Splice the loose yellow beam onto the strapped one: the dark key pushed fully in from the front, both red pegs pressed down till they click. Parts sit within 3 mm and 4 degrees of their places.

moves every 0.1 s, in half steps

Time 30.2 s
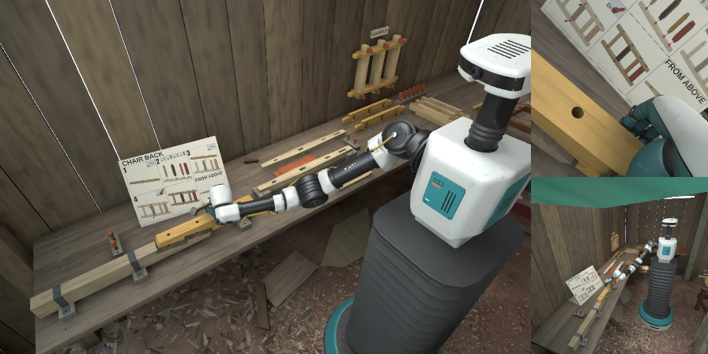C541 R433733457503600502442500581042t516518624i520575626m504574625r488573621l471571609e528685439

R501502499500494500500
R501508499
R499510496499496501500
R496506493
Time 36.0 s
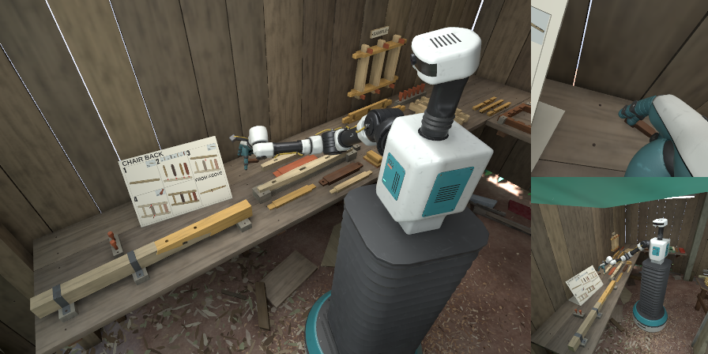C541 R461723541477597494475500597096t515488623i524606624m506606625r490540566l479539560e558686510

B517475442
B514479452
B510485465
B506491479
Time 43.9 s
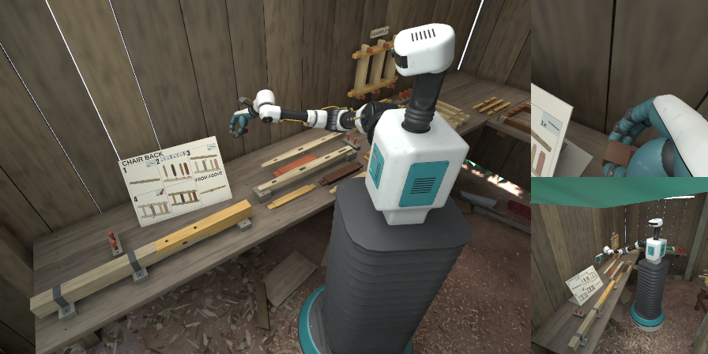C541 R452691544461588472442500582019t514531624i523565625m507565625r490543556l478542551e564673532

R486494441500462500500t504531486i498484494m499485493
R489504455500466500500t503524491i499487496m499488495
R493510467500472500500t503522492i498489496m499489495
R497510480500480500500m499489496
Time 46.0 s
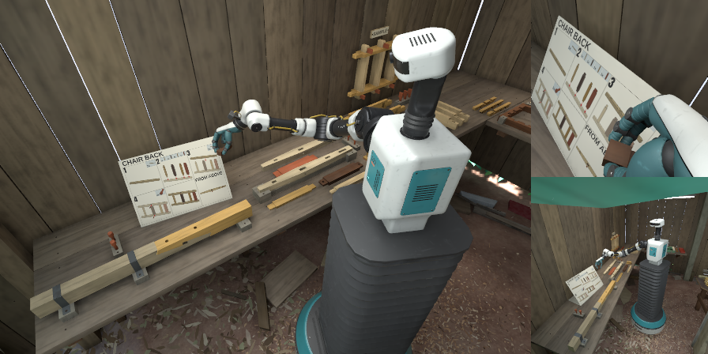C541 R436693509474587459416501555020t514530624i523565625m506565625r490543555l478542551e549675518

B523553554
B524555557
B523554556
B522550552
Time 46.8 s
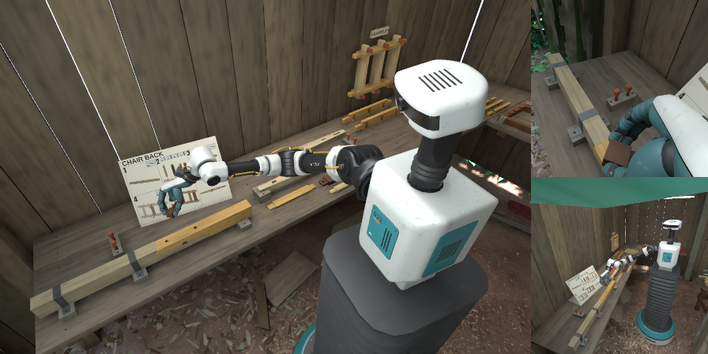C541 R406693429486588454405501531020t514530624i523565625m506565625r490543555l478542551e512674466

hold
hold
hold
hold
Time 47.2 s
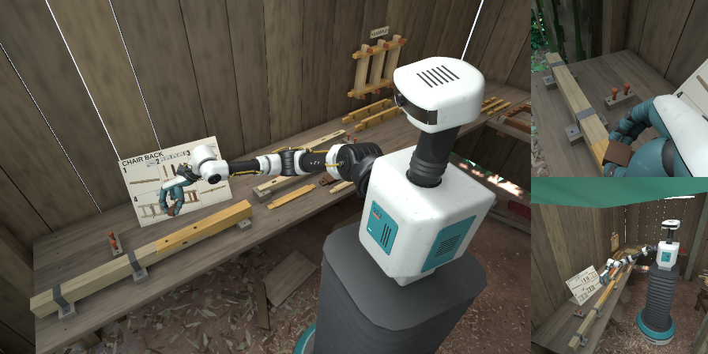C541 R406693431486588454405501531020t514530624i523565625m506565625r490543555l478542550e512674465

hold
Rt502521493
hold
hold
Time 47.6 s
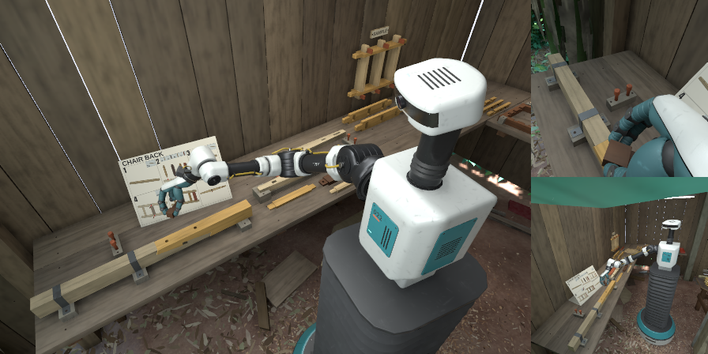C541 R406693429486588454405501531020t514530624i523565625m506565625r490543555l478542550e512675465

hold
R501498499500498500500
R500510494500492500500
R499526493500484500500
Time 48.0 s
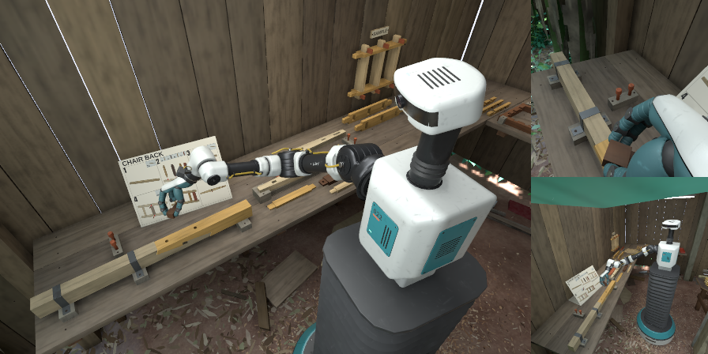C541 R406694429487588453404501528020t514530624i523565625m506565625r490543555l478542550e512675465

R497544494500476503500
R494556497500470503500
R493564501499468501500
R493564504499468501500t502525491i499487496m499488495
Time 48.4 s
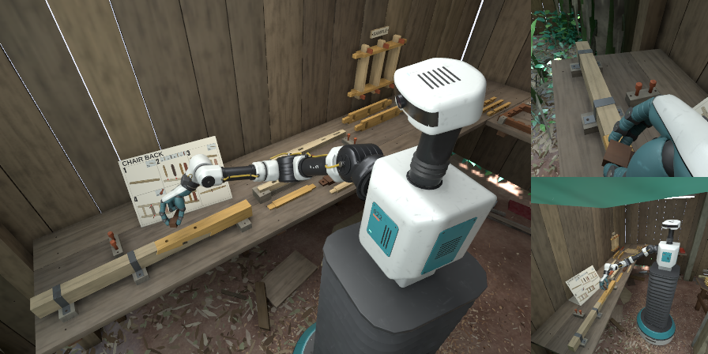C541 R405707429497587451400500507020t514530624i523565625m506565625r490543555l478542550e511678462

R493554507501476501500t503529489i498485496m499486494
R496540507501482501500t503531487i498484495m499485493
R499520504t504531487
R503504500500496500500t504528489i498486495m500486494
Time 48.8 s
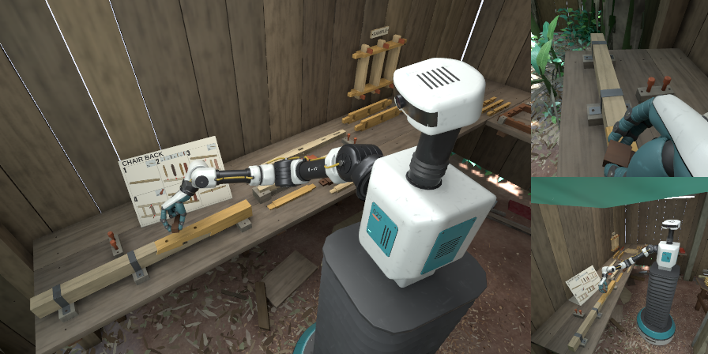C541 R404715430502587451400500496020t513530624i524564625m506565625r490543555l478542550e508680457

R504496499t503522493i499489497m500489496
hold
hold
Rt503522492
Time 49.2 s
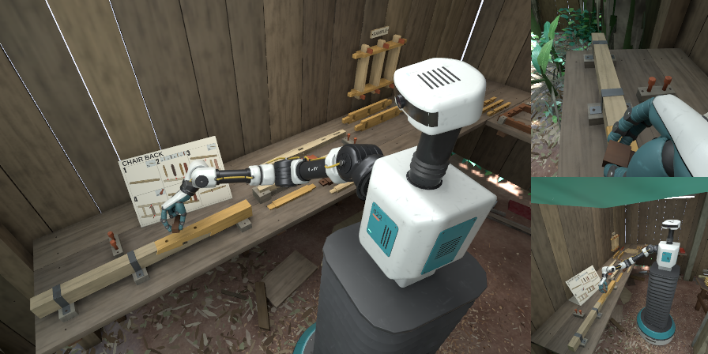C541 R404715431502587451400500496020t513530624i524564625m507565625r490543555l478542550e508680457

R501500499
R500518503500504500500
R499536504500506500500
R500548506500506497500
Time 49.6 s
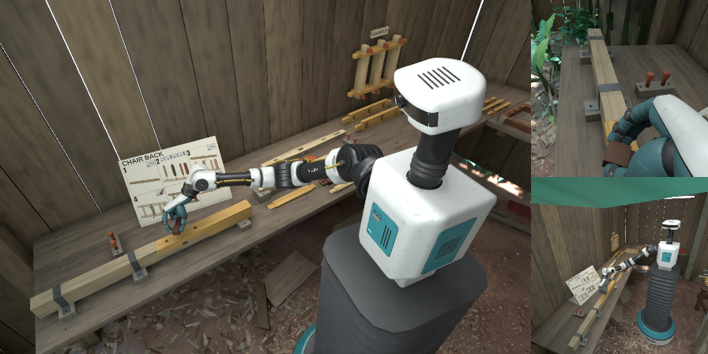C541 R403720431501587451400500498020t514530624i524564625m507565625r490543555l478542550e508681456

R499550504499506499500
R500544503500506500500
R500534500
R503518500
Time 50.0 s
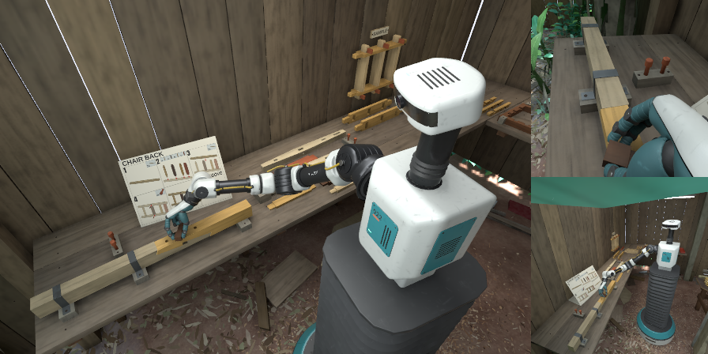C541 R403729432500587451400501501020t514530624i524564625m507565625r490543555l478542550e508685452

hold
hold
Rt504522492i498489496
R501496499
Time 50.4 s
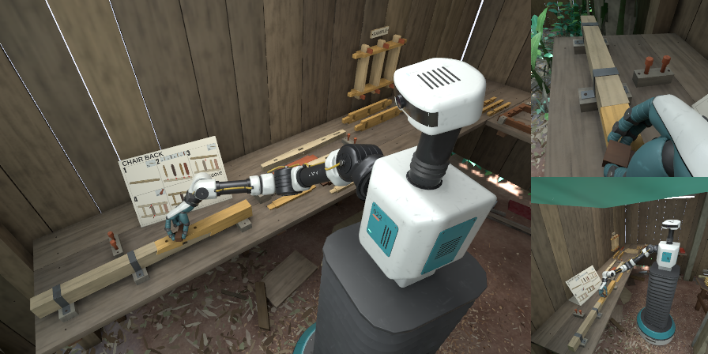C541 R403730432500587451400501501020t514530624i524564625m507565625r490543555l478542550e508685452

hold
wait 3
R503494497
hold
hold
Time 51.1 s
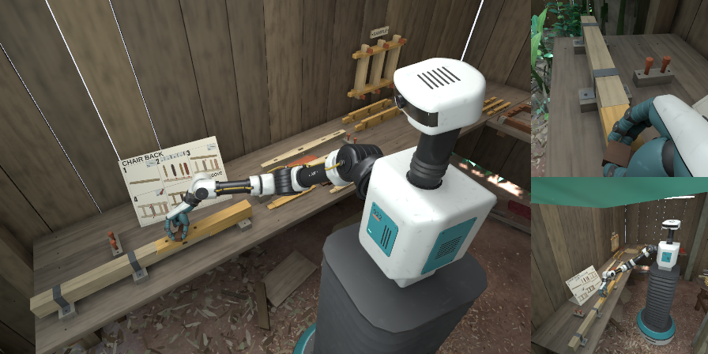C541 R403729432500587451400501501020t514530624i524564625m507565625r490543555l478542550e508685452

hold
Rt502512497i499494498m499494498
Rt500501500i500499500m500499500
Rt500498500i500502500m500502500
Rt500496500i500504500m500504500
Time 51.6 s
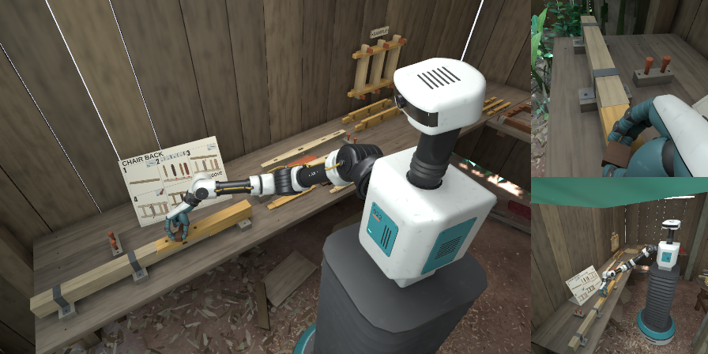C541 R403729432500587451400501501023t514528624i524565625m507566626r490543555l478542550e508685452

Rt500492500i500509500m500508500r500499502l500499501
Rt501492500m500507500r500496504l501497503
Rt501495500i500504500m500504500r500499505l500498504
Rr500499504l501498504
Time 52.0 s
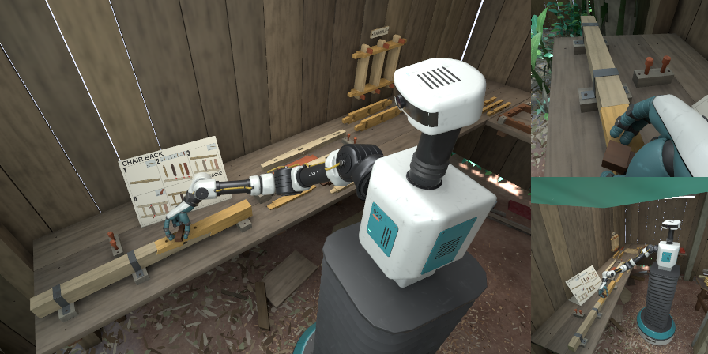C541 R403729432500587451400501501038t515521624i524573625m507573626r490541558l478540552e508685452

Rr500500506l501500505
Ri499500500
R503496497506500500500r500499504l500500503
R503494497517500500500r500500502l500500502
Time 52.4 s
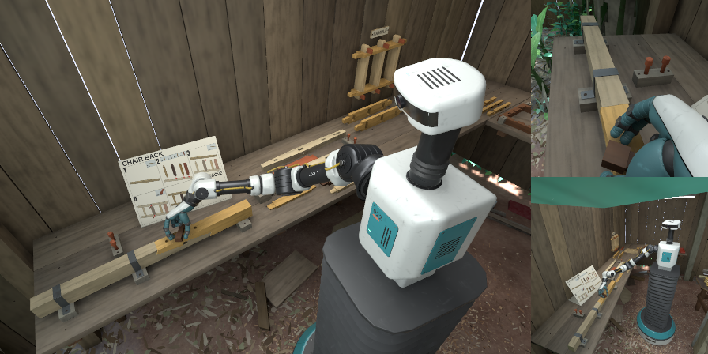C541 R403729432500588452400501501039t515520624i524573625m507573626r490540565l479539558e508685452

R504492493525498500500
R503492492534498500500
R501492490537498500500
R501494490540498500500
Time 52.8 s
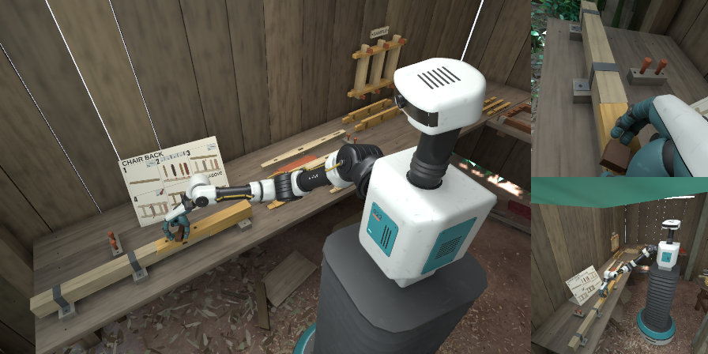C541 R403729432500595469400500501039t515520624i523573625m507573626r490540566l479539559e508689447

R503494492540498500500
R504496490540498500500
R503496492540498500500
R503498492542498500500
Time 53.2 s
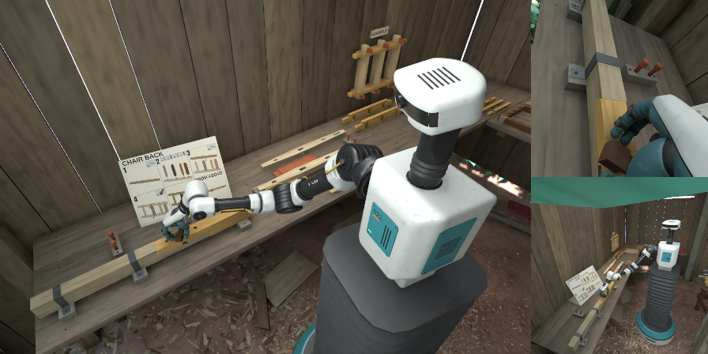C541 R403729431500600500400500499039t515520624i523573625m507573626r490540566l479539559e506693437

R503500492540498500500
R503500492540498500500
R504500493537498500500
R503500494531498500500
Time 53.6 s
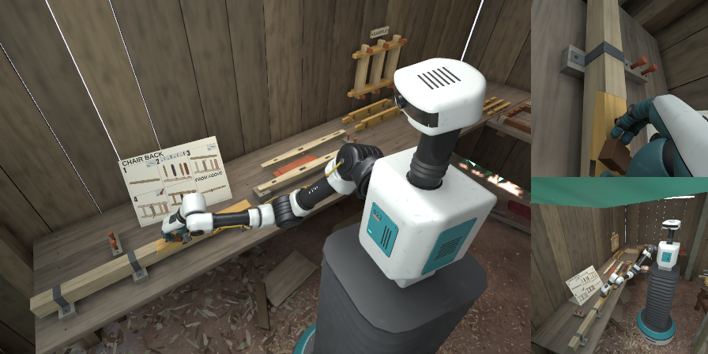C541 R403729431500596527400500498039t515520624i523573625m507573626r490540566l479539559e506697426

R501498496520498500500
hold
R504496499503500500500
R503496500
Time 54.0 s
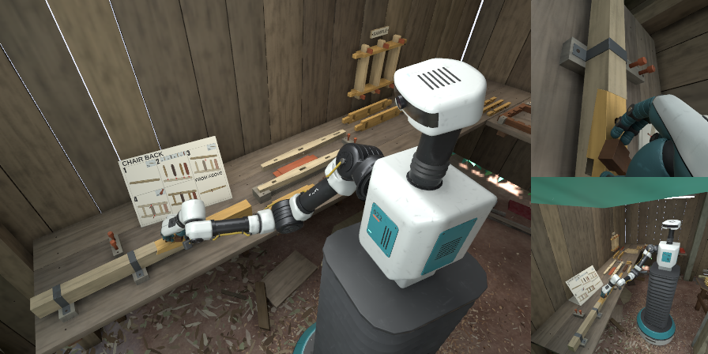C541 R403729431499593536400500497039t515520624i523573625m507573626r490540566l479539559e506698422

hold
Rt500506500i500495500m500493500
Rt500512500i500488500m500487500
Rm500487500
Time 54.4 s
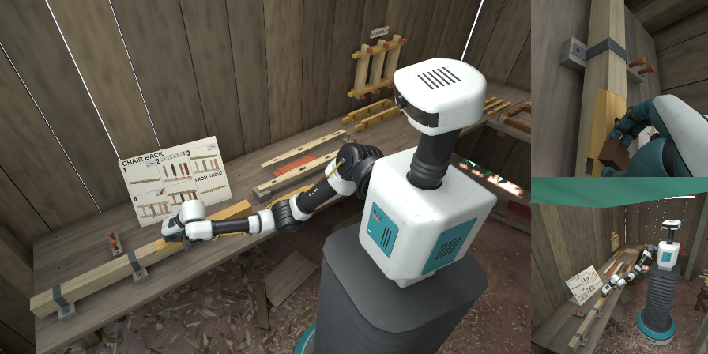C541 R403729431499593536400501497024t515527624i524566626m507565626r490540566l479539559e505698422

Rt500509500m500494499
Rt500505498i500498499m499496498
Rt502519494i499493497m499491495r500500498l500500498
Rt503530488i498486495m499485493r500500497l501500497
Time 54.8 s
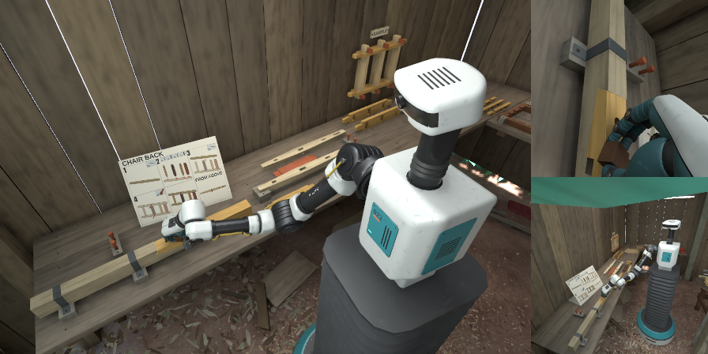C541 R403729431499593536400501497021t515528624i524564625m506564625r490540565l478539558e505698422

Rt504533486i498484494m499483492
R504492499t503533486m499483492r500500497l501501497
R506476497i498484494r500500497
R507460493500496503500l500500498
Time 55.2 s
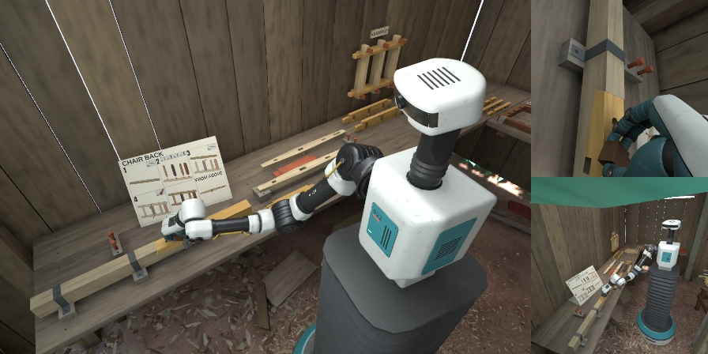C541 R404727431499593536400500497019t515529624i524564625m506564625r490540561l479540555e506698423

R518458482501488504500m499482492r500500497l500500498
R531470469503478508500
R543484455503470511500r500501497l500501498
R550494448503464511500
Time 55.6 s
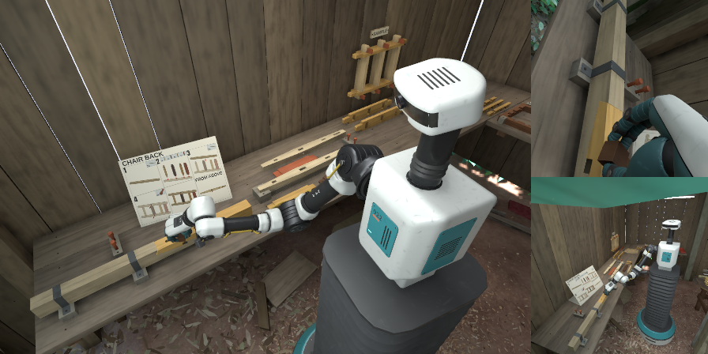C541 R409722424487592536402494480019t515529624i524564625m507564626r490541558l479540553e512701426

R553498445503462511500
R551498446501462513500r500501498l500501499
R548500449499464513500
R541504456500470511500
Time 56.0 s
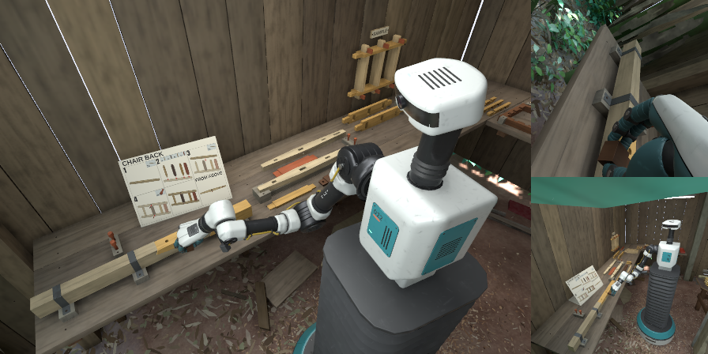C541 R419723413470590531412486455019t515529624i524564625m507564626r490542556l478541551e525706430

R526522472499478507500r499501499
R513540487499488504500
R503546500
R499546504500498500500
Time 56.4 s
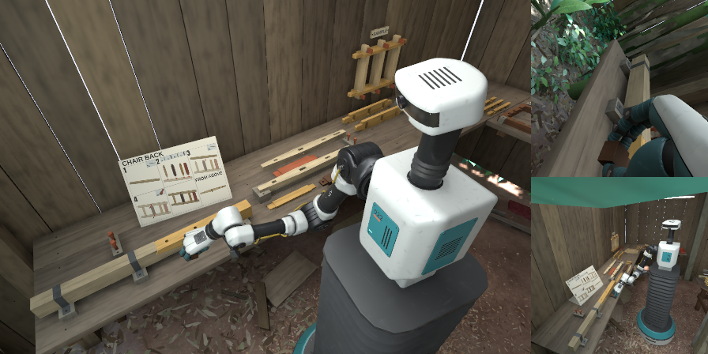C541 R421731411465589528416484449019t515529624i524564625m507564626r490542556l478542551e531708431

R494544508
R491540514
R489532520
R489524523
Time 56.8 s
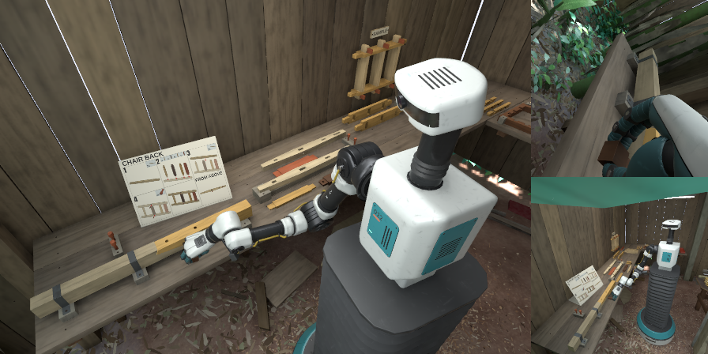C541 R419739415466590528416484448019t515529624i524564625m507564626r490542556l478542551e532708432

R491512514
hold
R500496500
hold
hold
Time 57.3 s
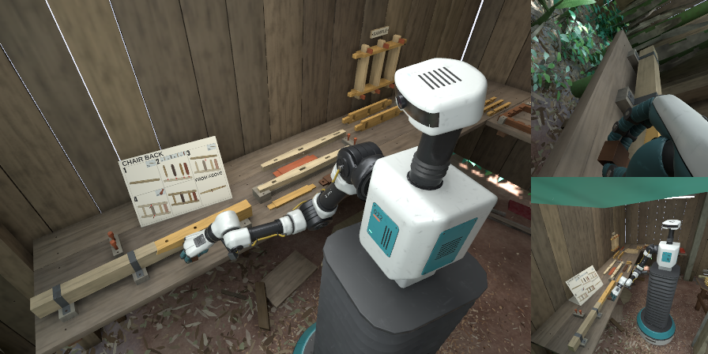C541 R418740416465590528416484448019t515529624i524564625m507564626r490542556l478542551e531707433

R496496504501500501500
R490496510503498503500
R489496511
R491498511
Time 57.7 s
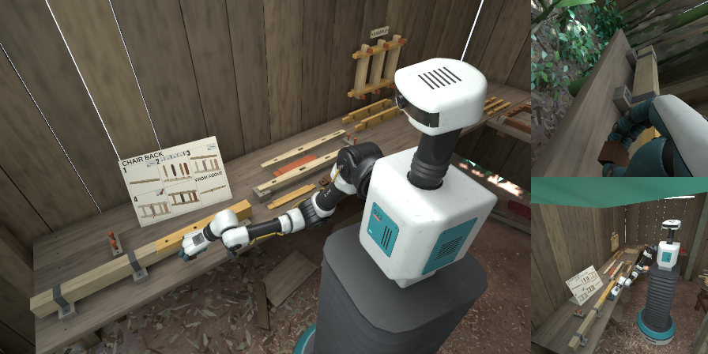C541 R416740418464589529417483447019t515529624i524564625m507564626r490542556l478542551e530707434

R496498507501500499500
R499496501
hold
hold
R497496506
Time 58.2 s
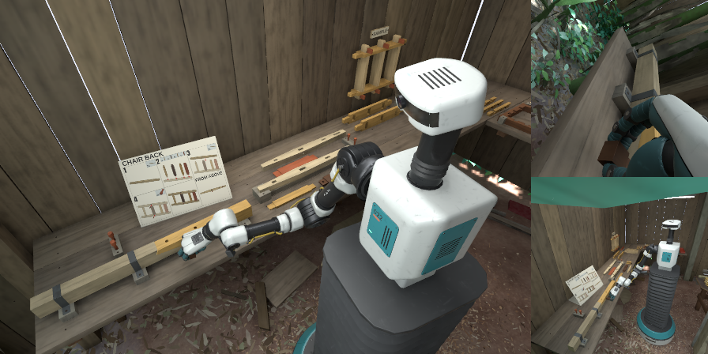C541 R415740419465589529417484447019t515529624i524564625m507564626r490542556l478542551e529706434

R493496513500498503500
R491498517
R494498517
R494498514t503532486i496483494r500501500
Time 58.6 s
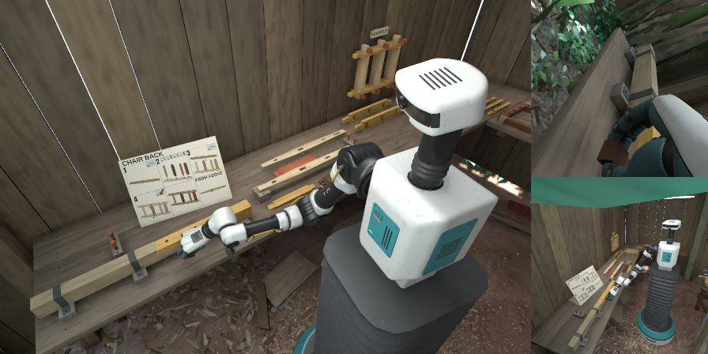C541 R414740421463589528417483446019t516530624i525564625m507564626r490542556l478542551e528705436

hold
hold
hold
R496498516501502499500
